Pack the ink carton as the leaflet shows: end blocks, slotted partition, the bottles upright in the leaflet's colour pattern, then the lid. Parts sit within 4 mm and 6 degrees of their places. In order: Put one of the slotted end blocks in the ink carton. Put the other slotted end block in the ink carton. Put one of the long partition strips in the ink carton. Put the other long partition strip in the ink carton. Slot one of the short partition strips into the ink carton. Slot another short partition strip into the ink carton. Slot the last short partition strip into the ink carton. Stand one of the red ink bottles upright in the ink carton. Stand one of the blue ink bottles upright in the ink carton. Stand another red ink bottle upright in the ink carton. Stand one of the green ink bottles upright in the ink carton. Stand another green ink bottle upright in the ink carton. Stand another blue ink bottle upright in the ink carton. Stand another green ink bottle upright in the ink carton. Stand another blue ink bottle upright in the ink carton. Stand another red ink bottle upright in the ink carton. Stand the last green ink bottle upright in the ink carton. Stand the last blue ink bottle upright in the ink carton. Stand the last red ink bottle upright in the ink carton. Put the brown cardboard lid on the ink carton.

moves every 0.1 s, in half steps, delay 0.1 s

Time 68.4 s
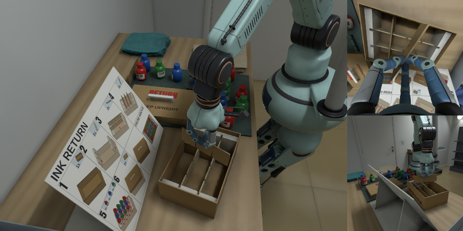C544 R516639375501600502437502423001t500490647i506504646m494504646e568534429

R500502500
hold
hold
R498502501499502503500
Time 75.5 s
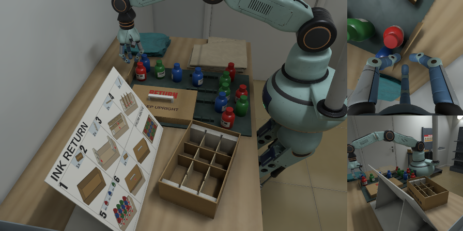C544 R449659512499600500402499517022t500481647i516509646m484509647e531574490

R500526500t500505500i496498500m504498500
R500512500t500505500i496498500m504497500
R500504500t500505500i496498500m504497500
Rt500505500i496498500m504497500
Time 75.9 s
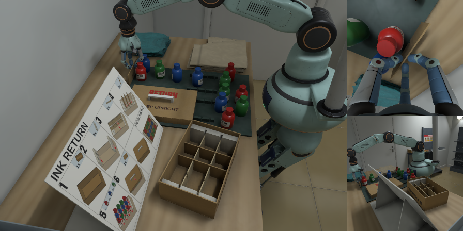C544 R449664512499600500402498517012t500486647i513507646m488507647e530575490

Rt500505500i496498500m505497500
Rt500500499i496497500m501500500
Rt500499499i496497500m500500499
R500492500i495496499
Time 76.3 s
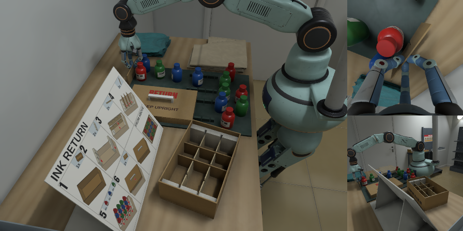C544 R449664512498600500402498517006t500489647i509506647m491506648e530575490

R500468500t500503499i498498499m503498499
R501438497t500507497i496497496m507495496
R506410487500498500500t500510495i493495494m511493494
R513394469500494500500t500510495i491494494m511493494
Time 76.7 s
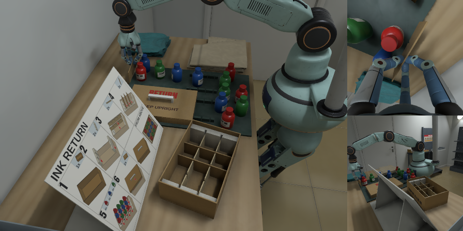C544 R449655511498600500401498517002t500489647i506504646m493505646e533569489

R524404443500488500500m509493495
R535430416499482498500
R544462396501478497500i491493495
R548484388502478499500
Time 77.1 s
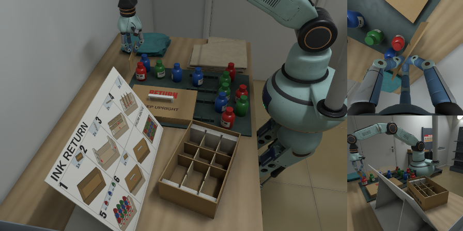C544 R455636497498600500400498507001t500490646i506504646m494505646e540551480

R549494386502478499500
R548498384501476497500
R548500384499476498500
R548500384499476498500
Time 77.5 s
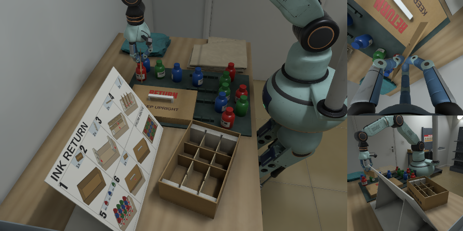C544 R465635472499600502401499489001t500490646i506504646m494505646e548540469

R549498383499476498500
R549500386499476498500i492493494m508492494
R549500386501476497500
R548500384501476497500
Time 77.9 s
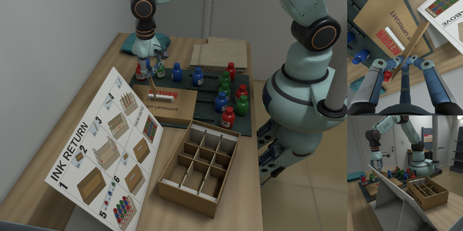C544 R476635446499600502404500471001t500490646i506504646m494504646e554534459

R548500384499476498500
R546498385499476498500
R548498384499476498500
R548500384499476498500
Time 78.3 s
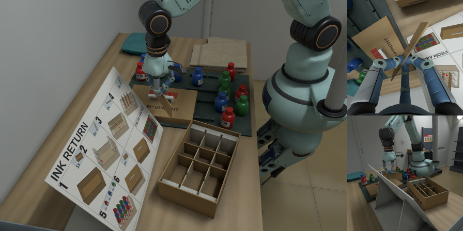C544 R486635421500600502411501454001t500490646i506504646m494504646e558533448

R548500384499478498500i493493495
R548500384500478500500
R548500384500476500500
R547500387499476498500
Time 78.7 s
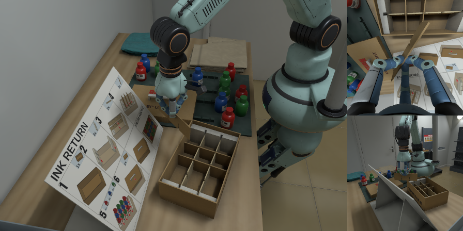C544 R496635395499600503420501440001t500490646i506504646m494504646e562534437

R547500387499476498500
R545502391499478498500
R539504407499482498500
R530510430499486498500i494492495m507492495
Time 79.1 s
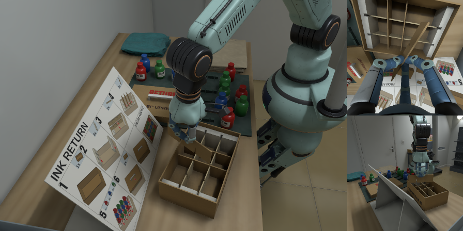C544 R506635371500600503432502427001t500490646i506504646m494504646e564539425

R517514460499490498500
R507516481
R501512494
hold
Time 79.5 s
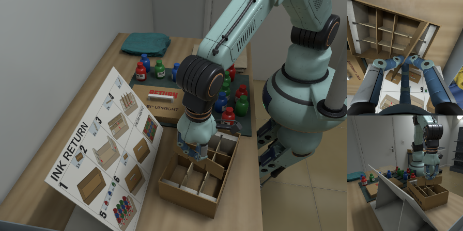C544 R510638363501600503436503423001t500489647i506503646m494504646e564542421

R498502501
hold
R500502500
hold
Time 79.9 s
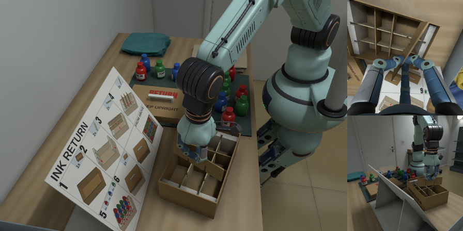C544 R509639363501600502436502423001t500489647i506503646m494504646e563542421

hold
R500502500500504500500
R498504501497506499500m506491494
R498506501497506499500
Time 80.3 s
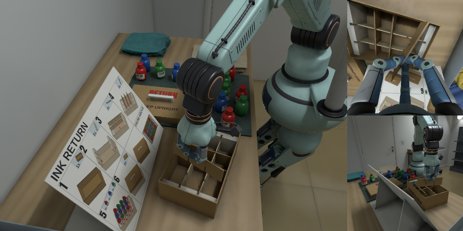C544 R510639363501600502435502424001t500489647i506503646m494504646e563542421

R501506502
R500516500
R500528500
R500532500500496500500
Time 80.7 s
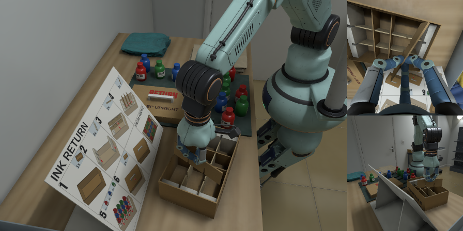C544 R509643363501600501433502425001t500489647i506503646m493503645e563544421

R500528500500490500500
R501526497500478500500
R501528497500468500500t501510495i495493496m506492496
R501526497500468500500
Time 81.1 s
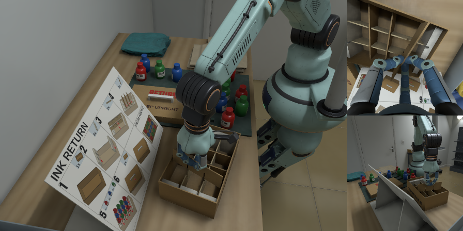C544 R510648363501600501443502418001t500489647i506503646m493503646e562545420

R500526500500474500500
R500532500500484500500
R500538500
R500536500
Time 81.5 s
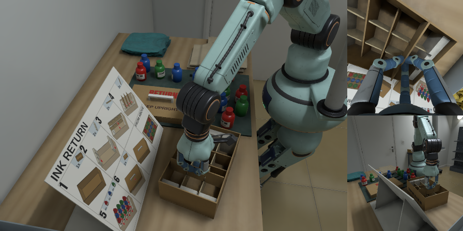C544 R509656363501600502457502410001t500489647i506503646m493503646e560549417

R500532500
R500536500
R500538500t501508496i496495496m504494496
R500526500t500503499i499498499m501498499
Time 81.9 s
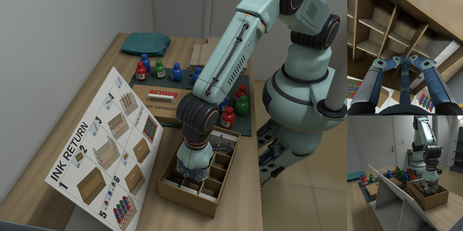C544 R509664363501600502456502410001t500489647i506503646m493503646e558553416

R500512500t500499500i501500500m499501500
R500504500t500497500i503501500m497502500
Rt500496499i504502500m496502500
hold
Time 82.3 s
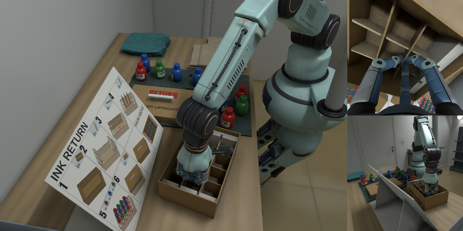C544 R510665363500600502456502410006t500486647i509504646m493504645e558553415

Rt500499500m495502501
Rt500501500m495502502
R499498498m494502502
R499476498m494503503
R498448501m494502503
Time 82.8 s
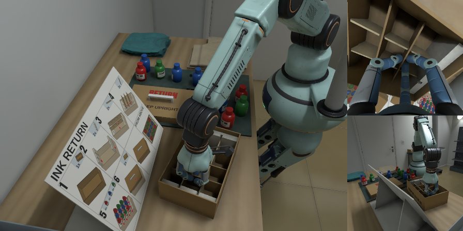C544 R510665363501600502456502410009t500486646i511506646m490505645e558553416

R503422508i501501500m498501501
R511414519t500494500i506504500m495503500
R524432544500502500500t500488500i512507500m490506499
R538454568500504500500
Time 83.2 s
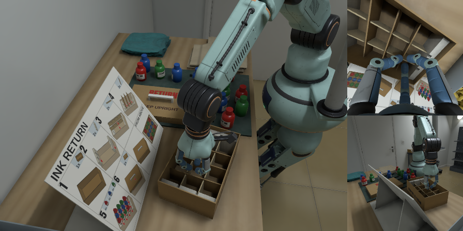C544 R511649366500600501456501410017t500483646i514507646m485508647e563541423

R546478587500506500500m494504500
R550492596500506500500
R554500603500506500500
R557500606499508498500
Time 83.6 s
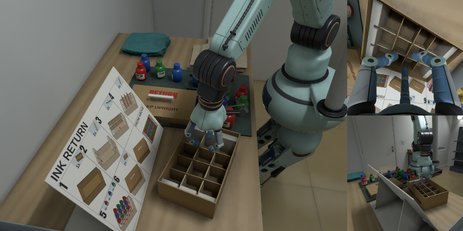C544 R521644385499600500453500412036t500474646i523513646m478513647e572528436

R558500608499508498500
R558500608500506500500
R558502608500506500500
R557502604502506499500
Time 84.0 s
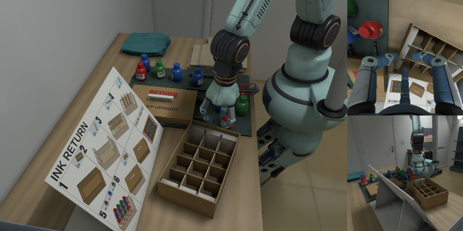C544 R534644408499600499448498415036t500474646i523513646m478513647e582518451

R546504587502506499500
R536508568
R522514540502502499500
R511516519502502499500
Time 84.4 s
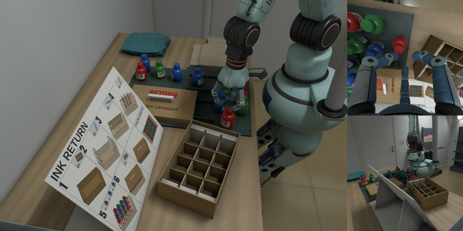C544 R543646426499600499445498416036t500474646i523513646m478513647e588514458

R502514506
R500508500
R500504500500500500500
hold
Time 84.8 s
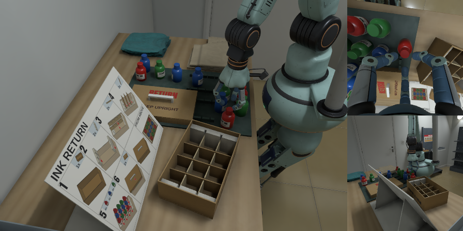C544 R544648427499600499444499417036t500474646i523513646m478513647e586515458

hold
hold
R500520500
R501538502500502500500t500504500i495498500m504498500
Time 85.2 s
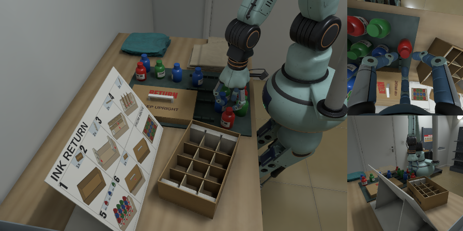C544 R544650427499600499444499417036t500474646i523513646m478513647e585516457

R500540500i492496500
R500530500t500504500i496498500m505498500
R500516500t500504500i496498500m505498500
Rt500504500i497498500m504498500
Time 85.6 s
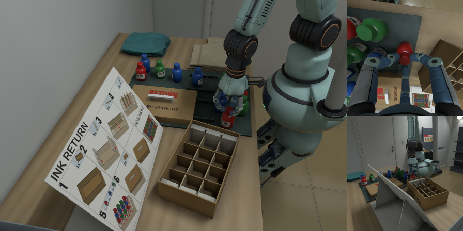C544 R544656427500600499444499417026t500478646i518510646m482510647e580518454

Rt500501500i499500500m501499500
Rt500503499i496497498m504497498
R500496500t500505497i492495496m507496496
R501478502
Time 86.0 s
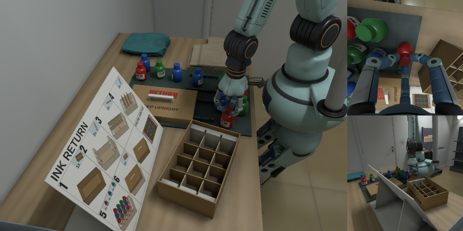C544 R544656427499600499444499417023t500479647i517510647m484509646e580518454

R500454500t500506498m507496497
R501426497
R500406493500502500500t500507498i492495496
R494404470500508500500t500508497i491494495m508496496
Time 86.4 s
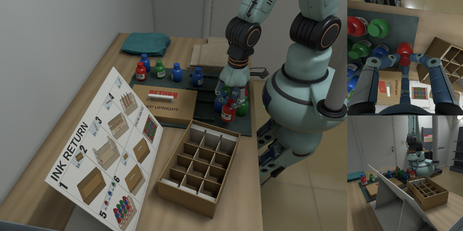C544 R544644427499600499443499418022t500480646i516509646m485509646e587514458

R488420443500514500500i490493495m509495496
R481450417500522500500t500509496i489493494m509494495
R476476399499526498500
R476494391499528498500i489493495
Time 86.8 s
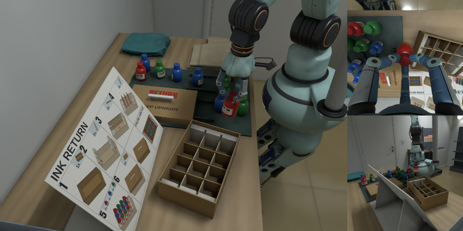C544 R541629410499600499432499427021t500480646i516509646m485509646e592513457

R477500397500526500500m509495496
R482506416498522501500
R488510438498516501500
R493514464498510501500
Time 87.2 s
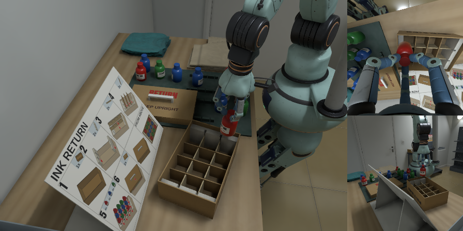C544 R537630393499600499421499439021t500480646i516509646m485509646e586517448

R496516483
R497512495
R500506500
R500502500
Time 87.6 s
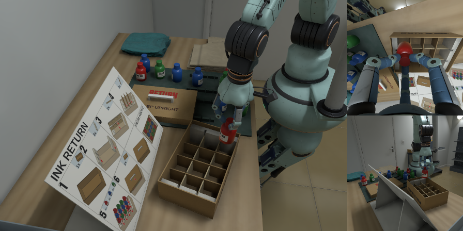C544 R536633389499600499419498441021t500480646i516509646m485509646e583519444

hold
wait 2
R502524503498502497500
R505546504
R504542502499500498500
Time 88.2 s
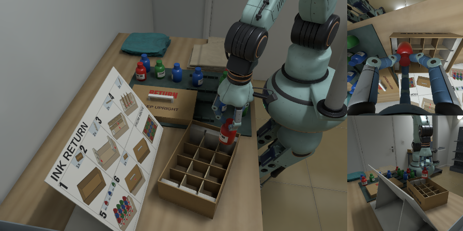C544 R536636389500600498419499442021t500480646i516509646m485509646e581521442

R504526499i489492494
R503524501
R502532499
R499544498
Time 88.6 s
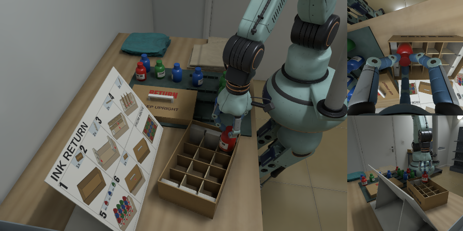C544 R537643389500600498419499441021t500480646i516509646m485509646e578523439

R499554498
R500556500
R500548500t500506498i492494496m507496497
R500530500t500502499i497498499m502499499
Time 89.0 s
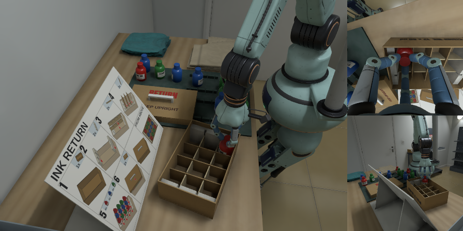C544 R537655389500600498419499441021t500480646i516509646m485509646e573527434

R500512500t500499500i501501500m499501500
Rt500497500i503502500m497502500
hold
hold
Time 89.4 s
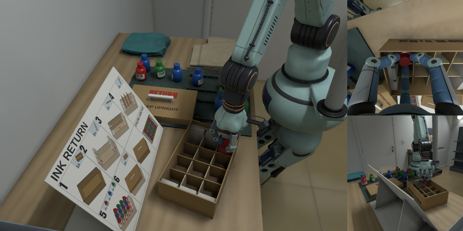C544 R537657389500600498419499441026t500478646i518511647m483510646e573528434

Ri502501500m498501500
R500496500m498501500
R500474500m498501500
R499450503
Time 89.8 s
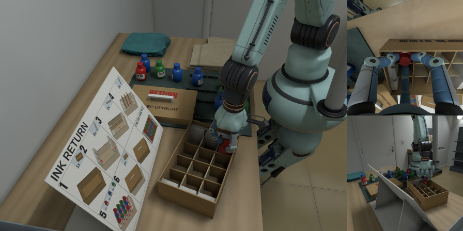C544 R537655389500600498419499441030t500477646i520512647m481512646e574527435

R492440517
R482444534500502500500t500497500i503501500m497501500
R465466559
R452490583502502499500t500497500m497501500
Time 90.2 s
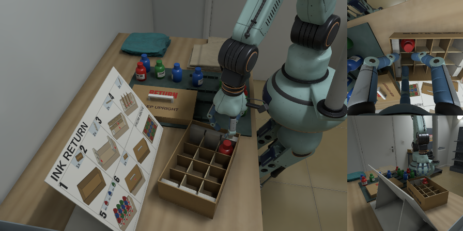C544 R533644396500600497419498442034t500475646i522513647m479512646e578522443

R443500598502504499500
R437500604500506500500
R436500610
R436502610501504502500
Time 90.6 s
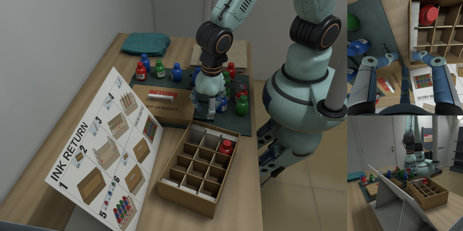C544 R520644419501600497417499445037t500473647i523513647m477513646e574521453

R438502609501504502500
R436500610503504501500
R436500610503504501500
R435502608503504501500
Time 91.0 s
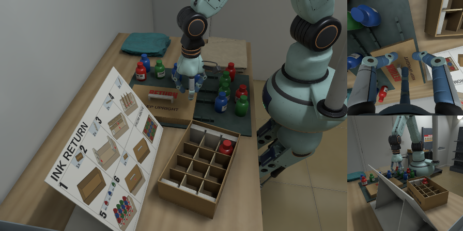C544 R506644443500600497415499447037t500473647i523513647m477513646e569523461

R435502608501504502500
R435502611501506502500
R435500611
R435500608503504501500
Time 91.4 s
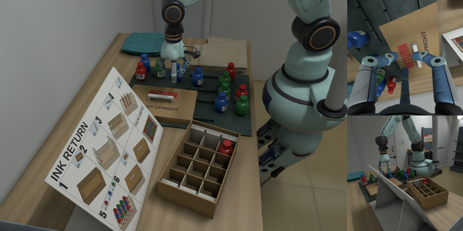C544 R494644465500600497413499450037t500473647i523513647m477513646e563526468

R434502609503504501500
R435502611501504502500
R436500610501506502500
R436500610
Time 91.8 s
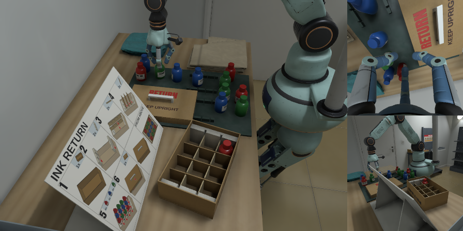C544 R479644492500600498412499453037t500473647i523513647m477513646e552536480

R435502608501504502500
R437502607501504502500
R446506592503504501500
R458510571503504501500
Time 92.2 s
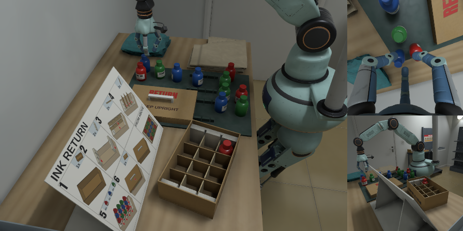C544 R466645515500600498410499455037t500473647i523513647m477513646e543550491

R476514543
R487516521
R494512506
R498508501
